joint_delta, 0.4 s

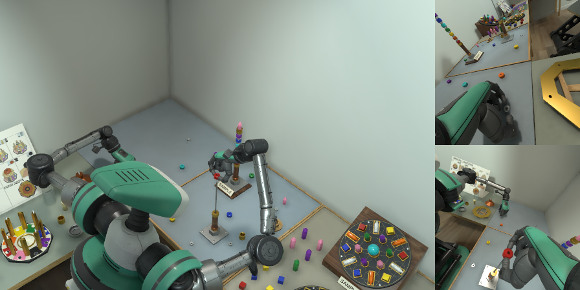R joints 107 20 -46 85 112 -101 -3, 458 7 1060, -31 2 -95, 9 100 -1, 9, tips 17 29 106, 18 62 108, 6 44 67, -10 41 60, -22 41 54. L joints 110 108 -98 99 127 -81 -71, 360 472 775, -17 -10 -98, -50 87 0, 15, tips 17 -25 107, 18 -68 108, 7 -43 74, -10 -40 66, -22 -39 60. Torso joints 108. Base. Camera -414 -885 2257, 54 55 -64, 74 -68 4

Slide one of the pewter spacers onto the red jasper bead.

R496503500504499502500497t500502499i501496498m500500500r500500500l500500500 L499497497499500505499499t500500500m499500500r500500500l501500500 B500500500
